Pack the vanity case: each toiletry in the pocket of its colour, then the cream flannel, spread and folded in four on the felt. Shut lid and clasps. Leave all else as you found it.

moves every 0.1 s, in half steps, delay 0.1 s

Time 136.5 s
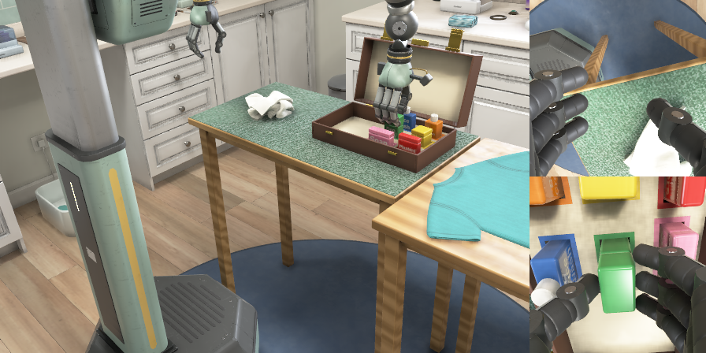C529 R577639577498600499429498430026t500478645i523521647m500521646r477521647e543529524 L450622688500600500594500533047t500533645i523469647m500468647r477469647e388519708

R438450531511476489500t500492500i500508500m500508500r500508500 L551530486500554500500
R412466549519466486500t500490500i500509500m500509500r500509500 L552530484501556498500
R394488561524458484500 L552530484499556497500
R386500564528454485500e493502474 L551530486499554497500
R384502568529454488500e496506483 L551530486501556498500
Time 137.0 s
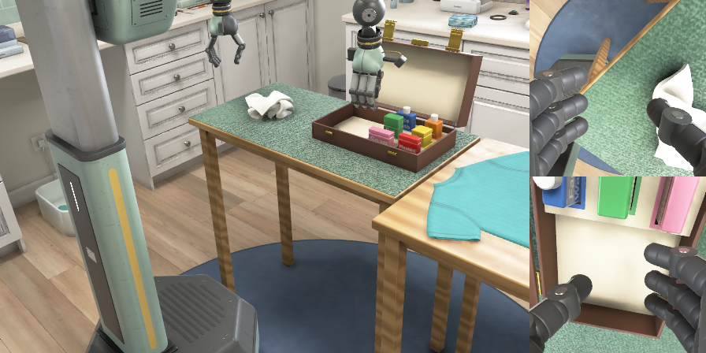C529 R556631590508598516454518413044t500468645i523530647m500531647r477530647e541527513 L464629684500600500598500481047t500533645i523469647m500468647r477469647e406522704

R385502566530454490500e496512488 L551530486501556498500
R388502563531454493500e499514493 L551530486500554500500
R388502565531454497500 L554530485500554500500
R388504565532454500500 L549532485500554500500
R388504565533452503500 L546538486499550497500
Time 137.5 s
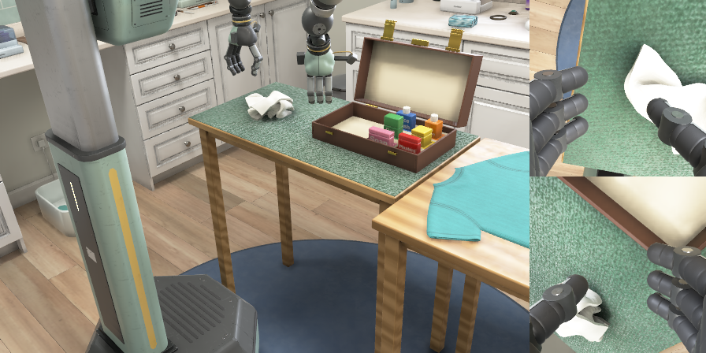C529 R526631609502589545495545411047t500467645i523531647m500531646r477531647e540533513 L479638680499600500575501434047t500533645i523469647m500468647r477469647e422525696

R389504567533452505500e506528528 L537546489499542497500
R394510565532456506500e507526546 L520540493501524498500
R400522561529458507500e506536554 L507530499501510498500
R428548546521468506500 L499516502
R457568528513482505500
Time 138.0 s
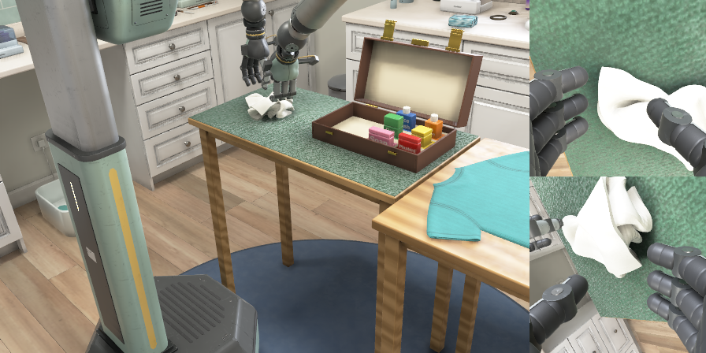C529 R498634627476574563526568431047t500467645i523531647m500531646r477531647e542543525 L486647678500600500555500417047t500533645i523469647m500468647r477469647e429530692

R478564511507492503500
R493548501
R500524500
R498508499 L496502499
hold
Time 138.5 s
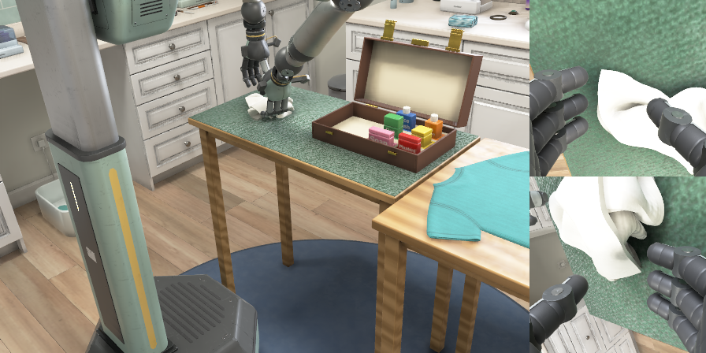C529 R494646630471571565529571436047t500467645i523531647m500531646r477531647e541550529 L486647678500600500556500417047t500533645i523469647m500468647r477469647e429530692

R498502499
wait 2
L497502501
L495502502
hold
L497500501
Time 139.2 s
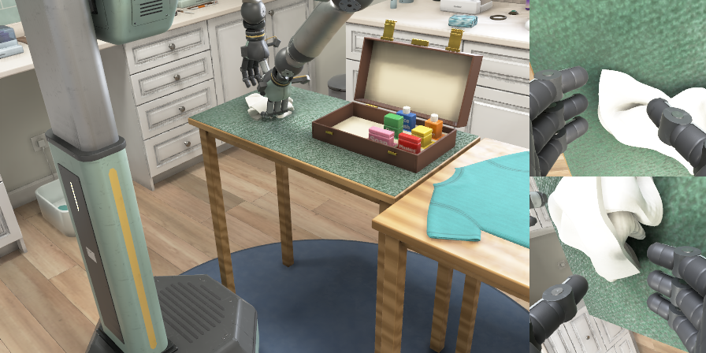C529 R494646630471571565529571436047t500467645i523531647m500531646r477531647e541550529 L486647678500600500556500417047t500533645i523469647m500468647r477469647e429531692

hold
hold
R489522517t500503500i500496500m500497500r500496500 L494530500500506500500t500497500i500504500m500503500r500503500
R482542534t500505500i500495500m500495500r500494500 L491556501500510500500t500495500i500505500m500505500r500505500
R484542535i500495500 L491556501500508500500t500495500i500505500m500505500r500505500e501544496
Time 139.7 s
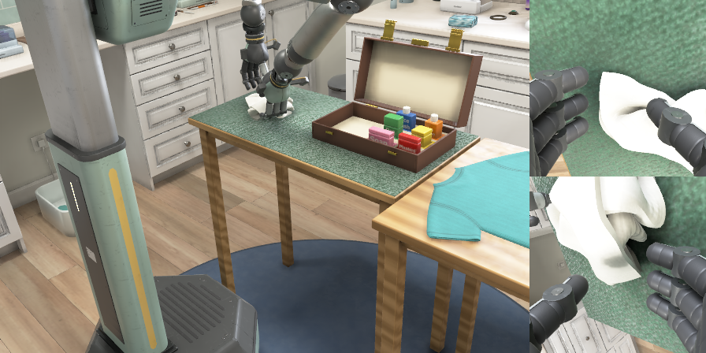C529 R492651633471571565529571436043t500468645i523529647m500529647r477529647e540554534 L485653678500600500552500415043t500531645i523471647m500470647r477471647e429534691

R488528525t500505500i500495500m500495500r500494500 L496540500500504500500t500495500i500505500m500505500r500505500e499536497
R491516512500500500500t500505500i500495500m500495500r500494500 L494522500t500495500i500505500m500505500r500505500
Rt500505500i500495500m500495500r500494500 Lt500499500i500505500m500505500r500505500
Rt500505500i500495500m500495500r500494500 Lt500501500i500505500m500505500r500505500
R497500501t500505500i500495500m500495500r500494500 Lt500501500i500505500m500505500r500505500
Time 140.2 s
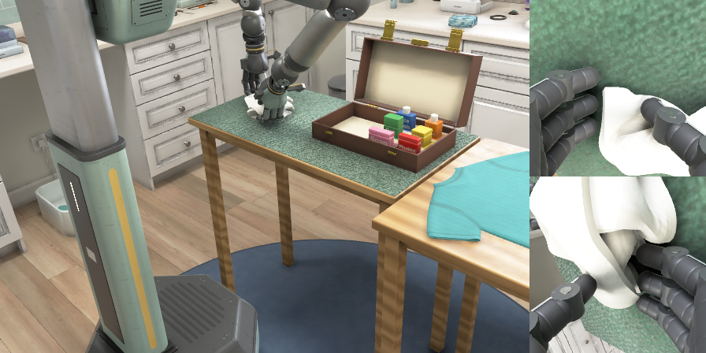C529 R491655636471571565529571436029t500475645i523522647m500522646r477520647e540557538 L485658678501600500551499414033t500528645i523478647m500478647r477478647e429539691

Rt500505500i500495500m500495500r500494500 Li500505500m500505500r500505500
Rt500505500i500495500m500495500r500494500 L494508500i500505500m500505500r500505500
Rt500505500i500495500m500495500r500494500 Li500505500m500505500r500505500
Rt500505500i500495500m500495500r500494500 Li500506500m500505500r500505500
Rt500505500i500494500m500495500r500494500 Li500506500m500505500r500505500
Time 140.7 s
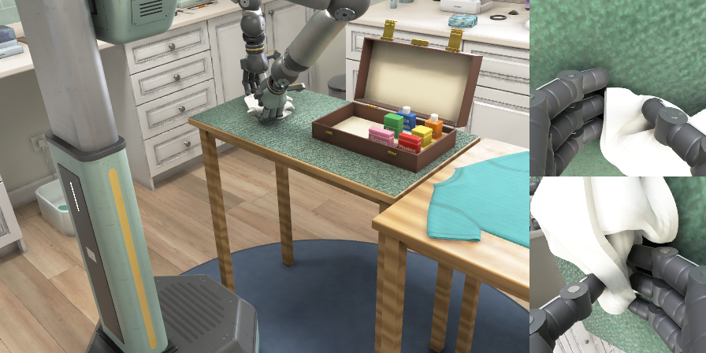C529 R491654637471571565529571436016t500482645i523515647m500515647r477512647e540557538 L485658678501600499551499414026t500529645i523485647m500485647r477485647e429539691

Rt500505500i500494500m500495500r500494499 Li500506500m500505500r500505500
Rt500505500i500494500m500495500r500494499 Li500506500m500505500r500505500
Rt500505500i500494500m500495500r500494500 Li500506500m500505500r500505500
Rt500505500i500494500m500495500r500495500 Li500506500m500505500r500505500
Rt500506500i500494500m500494500r500495500 Li500506500m500505500r500506500
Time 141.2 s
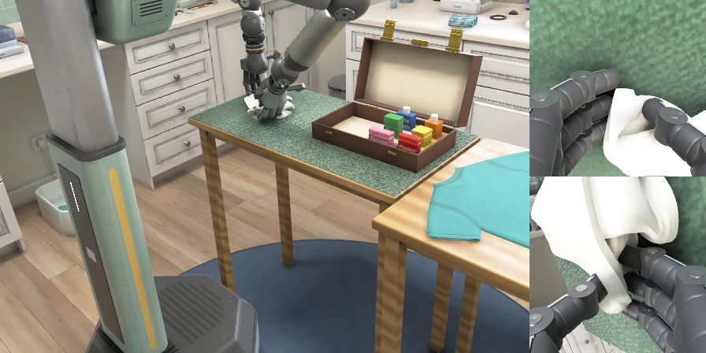C529 R491654637471571565529571436006t500486646i523507647m500510647r477504647e540557538 L485658678501600499551499414019t500529645i523494647m500492647r477492647e429539691

Rt500507499i500493499m500493499 Li500506500m500506500r500506500
Rt500503499m500492499 Lm500506500r500506500
Rt500512494i500505500m500495497r500505500 Li500502499m500503499r500503499
Rt500514493i500505500m500495497 Lt500492499i500505498m500504498r500504498
Ri500505500 Lt500483496i500508496m500507496r500507496
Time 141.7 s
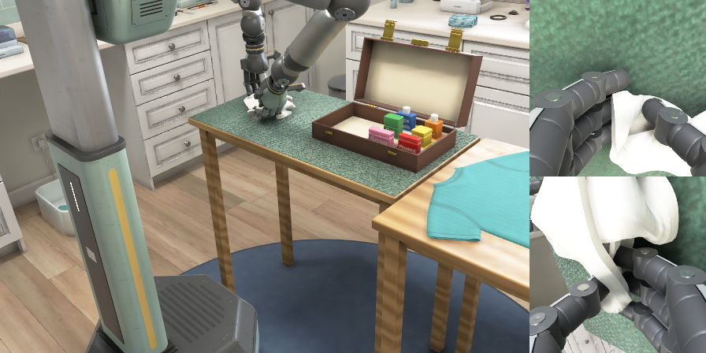C529 R491654637471571565529571436004t500489645i523507648m500510648r477505647e540557538 L485658678501600499551499414012t500528644i523500646m500498646r477499646e429539691

Ri500505499m500493496r500505499 Lt500477492i500511494m500509495r500509495
Ri500505499m500491496r500505499 Lt500480493m500508496r500508496
Ri500505499r500505499 Lt500484494i500505498m500508497r500506498
Ri500505499m500489495r500505499 Lr500504499
Ri500506500m500489496r500506500
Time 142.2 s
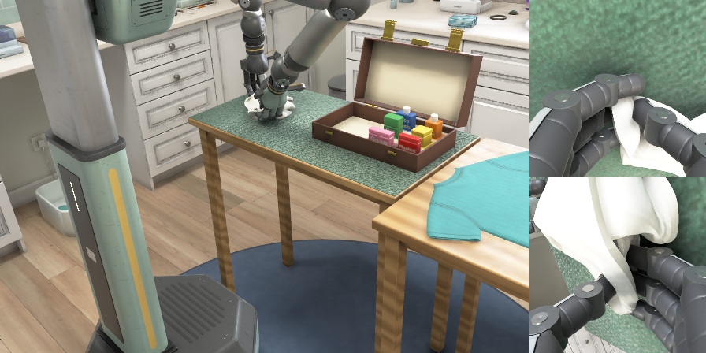C529 R491654637471571565529571436003t500492644i523514646m500512648r477512646e540557538 L485658678500600499551499414001t500518643i523510642m500500645r477508642e429539691

Ri500507500r500507501 Lm500510496r500502500
Ri500508500r500508500 Lt500486495
Ri500508500r500508500
Rr500508500
Rr500507501 Lt500485494m500511495
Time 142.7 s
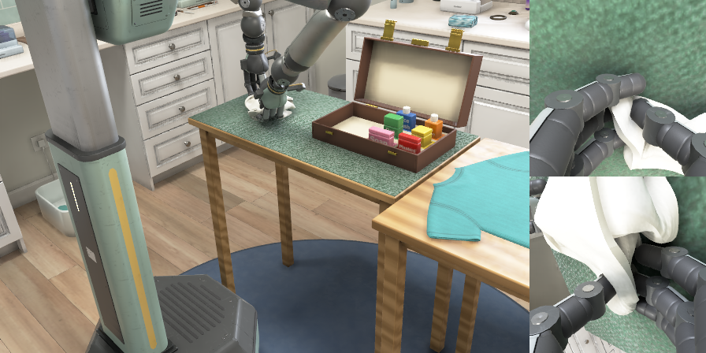C529 R491654637471571565529571436003t500492644i523524646m500513648r477522646e540557538 L485658678500600500551500414000t500518643i523510642m500500646r477510642e429539691

Ri500502500 L495502502
R497490501496506499500 L495488502502492501500
R496476499491512496500e507476503 L494468500502480501500
R495456491485522494500e511460504 L488440491500464500500
R494440483479532494500 L483420484500452500500
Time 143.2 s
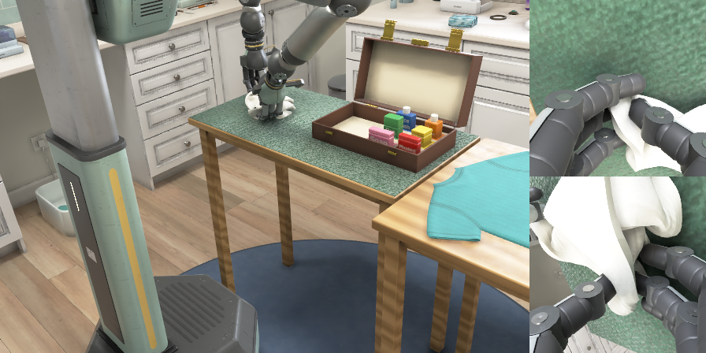C529 R491649636479575562524566429003t500492644i523526647m500513648r477526647e541553539 L484651677500600500564500423000t500516643i523510642m500499646r477510642e426535694

R493428474474538494500 L473416476500444500500
R494424467472542495500 L467418469500438500500
R496428468474540496500 L466426467500438500500
R497432469473540498500 L467432465499440502500
R497436469470540501500 L465434464501440503500
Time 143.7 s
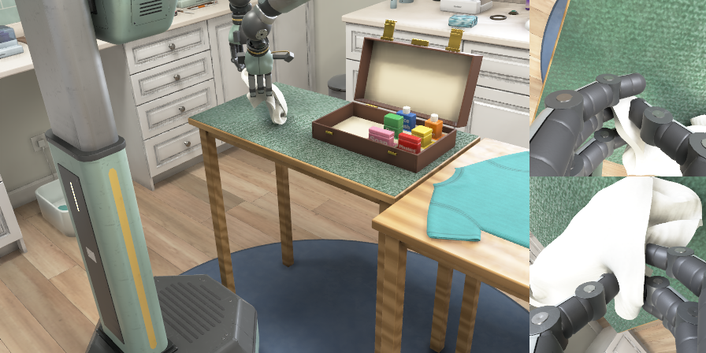C529 R490629628501588547495547412002t500493643i523526647m500513648r477526647e543538549 L476628669501600500595499469000t500516643i523510642m500498646r477510642e417526700

R500434468470542501500m500489496 L464434462501436503500e486444503
R502434464469546503500 L463436459500434500500e488430497
R502438464469546507500e476400555 L459438458500434500500e488432493
R500440463470546510500e475392531 L458438453499434502500e488436493
R502440462472544510500e477400508 L457438451499434502500e487434488
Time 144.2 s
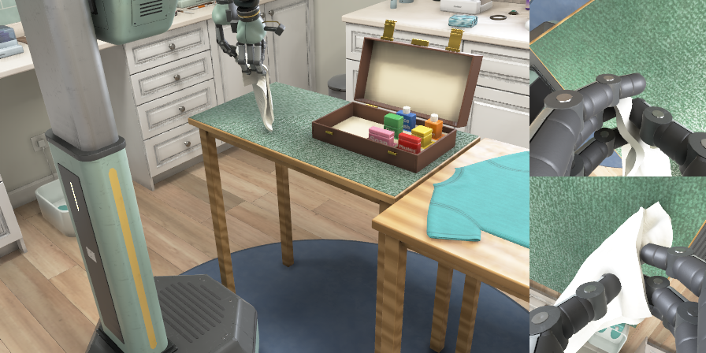C529 R490610619509598520456521413002t500494643i523526647m500513648r477526647e538513566 L466610658501600500596499529000t500515643i523510642m500498647r477510642e413511699

R500444461473542513500e482416486 L454444447499438502500e487444488
R502448464477538514500e490438470 L455448445499442502500e490438483
R500460472485528511500 L464462455499456502500e494446483
R499474480490520509500 L474476468499470502500e494462489
R498490488 L486490481500484500500r500501499e495484496
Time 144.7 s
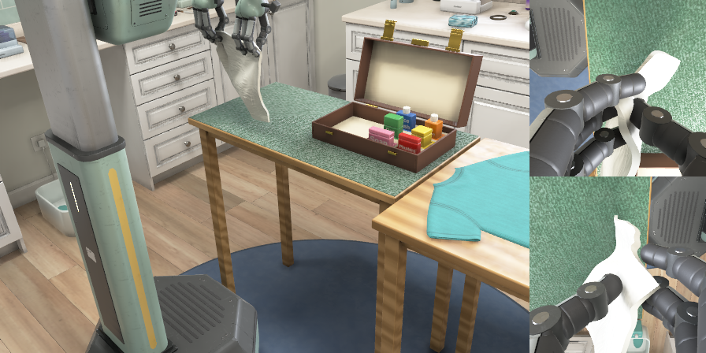C529 R490598610501600501430501429000t500495642i523526647m500513648r477526647e536500561 L455598646500600500573500569000t500515642i523510642m500498647r477509642e411497696

R499500497497502501500 L495498496500494500500
hold
hold
hold
R501516498 L500520500
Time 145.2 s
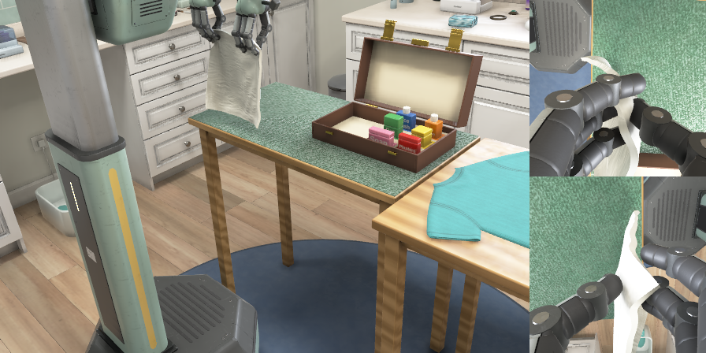C529 R490597610500600500429500430000t500495642i523526647m500513648r477526647e536500561 L455597645500600500571500570000t500515642i523510642m500498647r477509642e411497696

R504530501 L502538501
R506544507 L504554506
R509552510 L509564510
R515558517 L513568516500498500500
R521564523502498501500 L518570520e516538504
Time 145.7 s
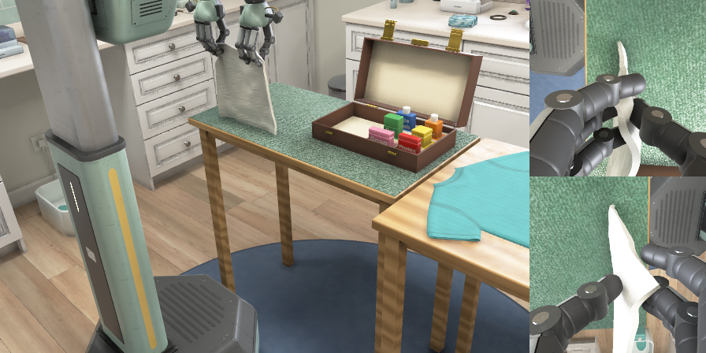C529 R493609613500600499429500430000t500495642i523526647m500513648r477526647e537508564 L457611648500600500571500571000t500515642i523510642m500498647r477509642e416508697

R527566530502496501500 L524570527500498500500e514536502
R533568535 L530566532501498498500
R537568536501498498500e498534521 L532564534501496498500
R536568538e494530526 L533564535
R534566538502496501500 L533564535
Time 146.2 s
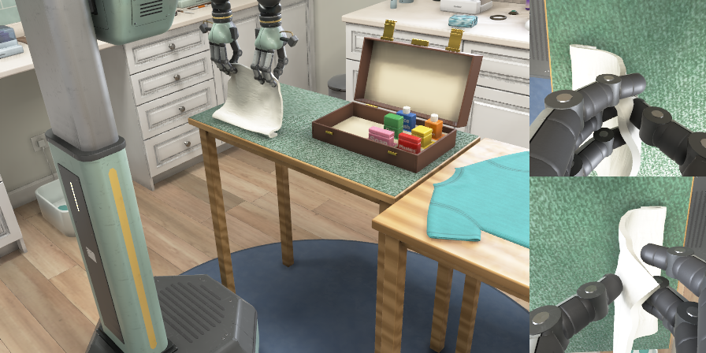C529 R502628622500600500431500428000t500495642i523526647m500513648r477526647e537519570 L466630656500600500569500572000t500515642i523510642m500498647r477509642e420519697

R536566538 L532562534501498498500
R537560541501498498500 L533556535501496498500
R539556542501498498500 L536552538
R540550544 L540546540
R540544544 L542540541500498500500
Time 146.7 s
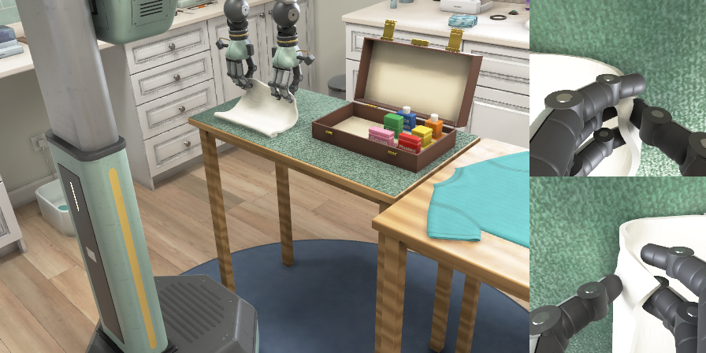C529 R514644633500600499432499426000t500495642i523526647m500513648r477526647e534530578 L477645667500600500568500574000t500515642i523510642m500498647r477509642e425530695

R541538542 L541534542
R541536542503498499500 L537532541e522516483
R541530542 L540528540e523512479
R539524542 L540522540e523514479
R539518542500500500500 L540518540501498498500e523516479
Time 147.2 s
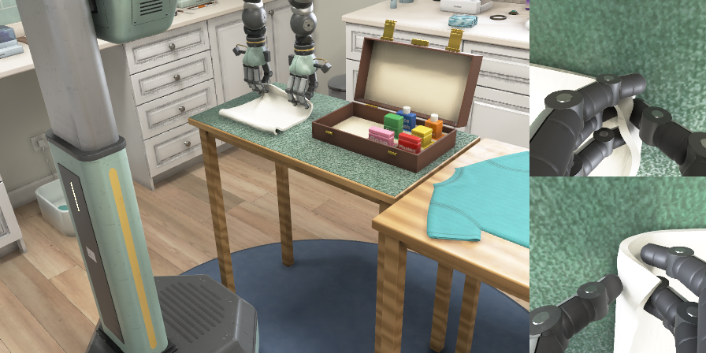C529 R526653645500600500433500426000t500495642i523526647m500513648r477526647e529537586 L488653679499600500567501574000t500515642i523510642m500498647r477509642e431536690

R536514538 L537514536e522512478
R530510532 L530508532
R522506522 L523506524
R513502512 L511504511e506510491
L502502501
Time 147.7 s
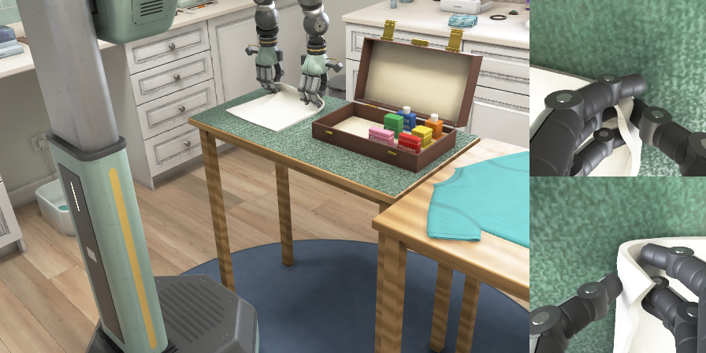C529 R534655653500600500433499426000t500495642i523526647m500513648r477526647e524541593 L496655686500600500567500575000t500515642i523510642m500498647r477509642e436540685

hold
hold
hold
hold
R499502497
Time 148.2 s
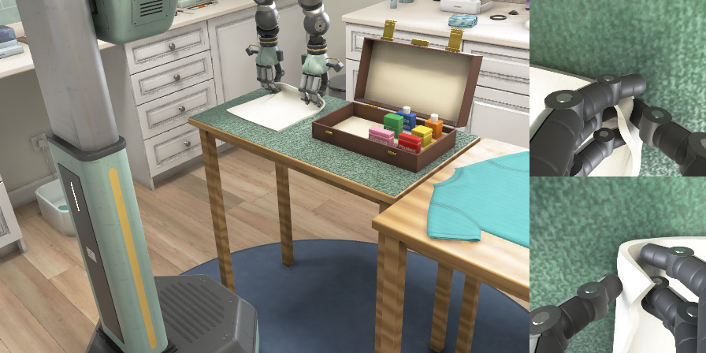C529 R534655653500600500433500426000t500495642i523526647m500513648r477526647e524541592 L496655686500600500567500575000t500515642i523510642m500498647r477509642e435540686

L498500499
R499502497
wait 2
R502500501t500483503i500492500m500506498r500492500 L501502503t500490496i500496501m500509495r500497501
R503500503t500476503i500495500m500511498r500495500 L503502503t500501499i500482504m500494499r500482504
R503502503t500470502i500501500m500516497r500500499 L503500503t500514502i500470505m500481500r500469505
R505502504t500480501i500507500m500515500r500507500e494512504 L505500504t500519503i500468504m500477500r500466504
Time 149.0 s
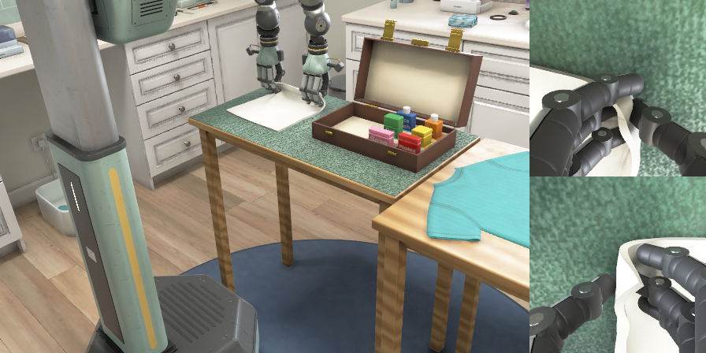C529 R534655654500600500433500426020t500481645i523522647m500518646r477522647e523541593 L497655687500600500567500575002t500515642i523502644m500494647r477501644e436540685

R509500510i500510500m500511501r500510500 L511500511t500518503m500480500e506508490
R517498517t500497500i500507500m500506501 L517498517t500511501i500483500m500484500r500484500e510516487
R523494524 L522496522i500489500m500491500e517514479
R526488528 L526490526t500502500i500493500
R523470524 L524470525
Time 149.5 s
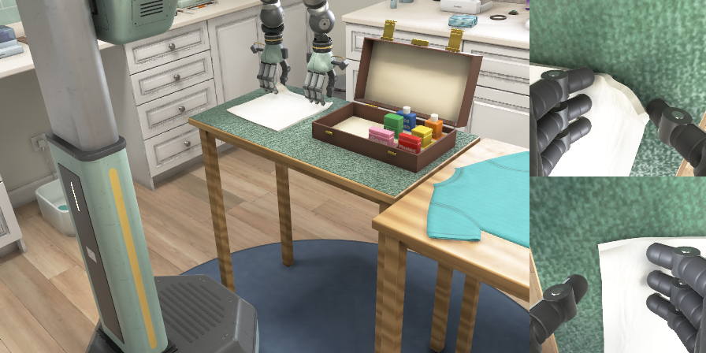C529 R539654658500600500433500426047t500467645i523531647m500532647r477531647e518544598 L502654692500600500567500575046t500533645i523470647m500470647r477469647e439543681

R519454518 L519454518
R514454512 L512452513
R506464507 L506464507
R501482503 L503482503
hold
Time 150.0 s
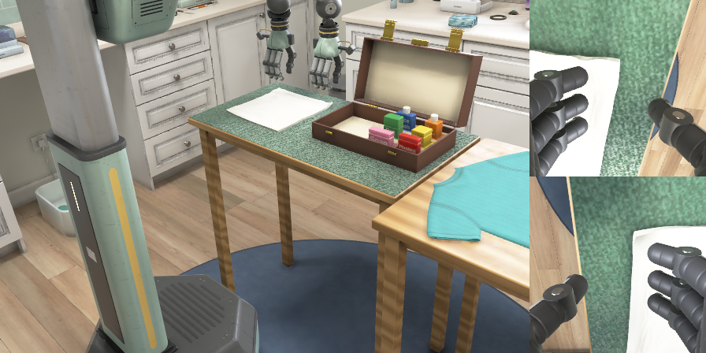C529 R544644663500600500433500426047t500467645i523531647m500532647r477532647e517539600 L506644696500600500567500575047t500533645i523469647m500469647r477468647e441538680

hold
hold
hold
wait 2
R498500495 L497500497
hold
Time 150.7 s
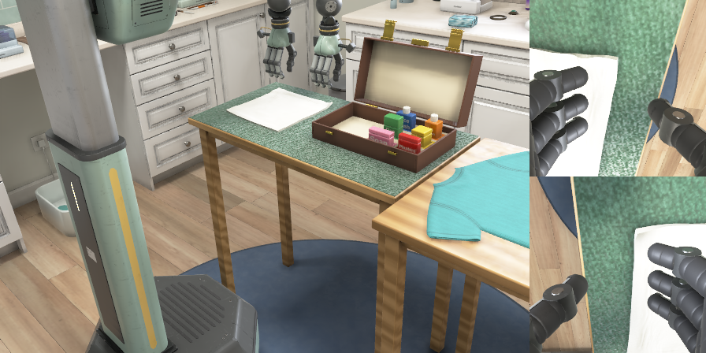C529 R544644663500600500433500426047t500467645i523531647m500532647r477532647e517539600 L506644696500600500567500575047t500533645i523469647m500469647r477468647e441538680

R497500497 L496500499
hold
hold
R487506488500504500500t500498500i500502500m500502500r500502500 L496508490500504500500t500502500i500498500m500498500r500498500
R478514480500506500500 L496516479500508500500
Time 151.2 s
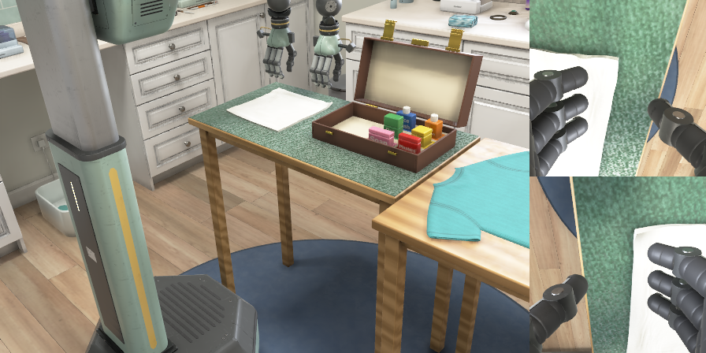C529 R543644662500600500432500427048t500467645i523532647m500532647r477532647e518539599 L506644695500600500567500574047t500534645i523468647m500468647r477468647e441538680

R474526474500508500500 L493528474500510500500
R471534471500510500500 L493536474500510500500
R478532478500508500500 L495532481500508500500
R488526491 L497522492
L496514499
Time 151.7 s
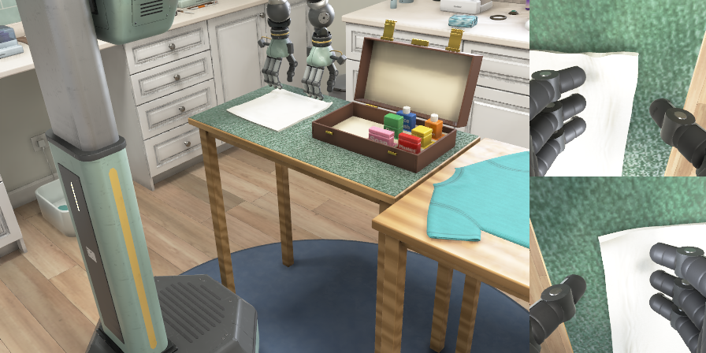C529 R537652657500600500428500431050t500465645i523533647m500533647r477533647e521542595 L505652690500600500573500569050t500535645i523467647m500467647r477467647e441542679

hold
R499500497
hold
hold
hold
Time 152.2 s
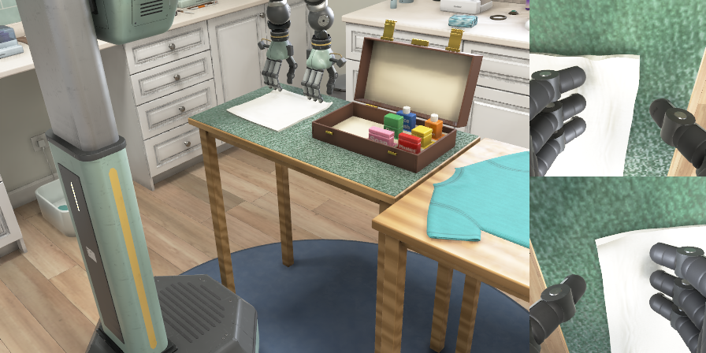C529 R537652657500600500428500431050t500465645i523533647m500533647r477533647e521543595 L505652690500600500573500569050t500535645i523467647m500467647r477467647e441543678

R500500500 L500500500
R499500502
hold
hold
hold
R498518499501502498500t500504500i500496500m500497500r500497500 L498516499t500497500i500503500m500504500r500504500
